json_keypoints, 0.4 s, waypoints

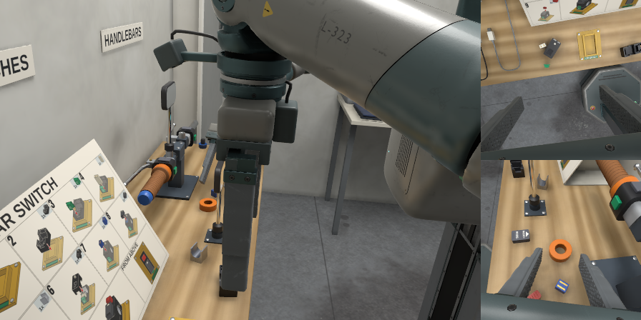R 543 -176 62, 17 68 -71, 97 -24 0, 62. L 417 436 298, 0 0 -100, 0 -100 0, 128. Base. Camera 392 818 553, 8 -92 -39, -99 -11 6
{"right": {"points": [522.0, -258.1, 146.5, 503.1, -166.0, 61.4, 582.8, -186.1, 61.6]}, "left": {"points": [416.9, 435.8, 417.7, 416.7, 361.8, 297.7, 416.6, 509.8, 297.7]}, "base": [0.0, 0.0, 0.000]}

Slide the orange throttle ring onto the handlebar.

{"right": {"points": [531.5, -219.4, 104.7, 512.5, -127.4, 19.5, 592.2, -147.4, 19.7]}, "left": {"points": [417.4, 436.0, 417.4, 417.1, 362.0, 297.4, 417.1, 510.0, 297.4]}, "base": [0.0, 0.1, 0.000]}
